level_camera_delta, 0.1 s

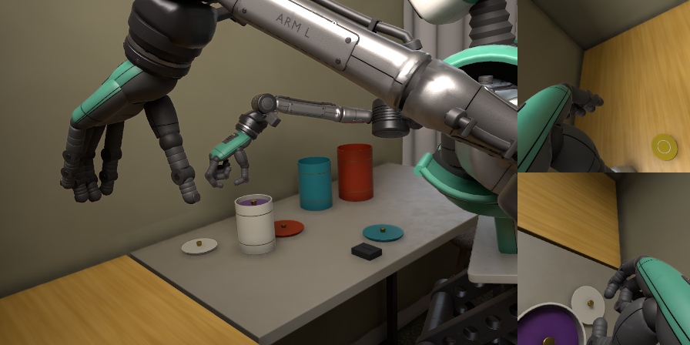R -101 323 1097, -5 100 -2, -93 -6 -37, 14, tips 18 26 106, 18 67 108, 6 43 74, -10 40 66, -21 39 59. L -130 131 467, 1 100 0, 89 -1 -46, 96, tips 15 12 123, 21 -106 124, 4 -106 125, -13 -107 122, -28 -104 102. Base. Camera 477, -2 26 97, 100 8 0

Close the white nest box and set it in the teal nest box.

R458524509501511500501t500500500i500499500m500500500r500500500l500500500 L500500500 B500500500
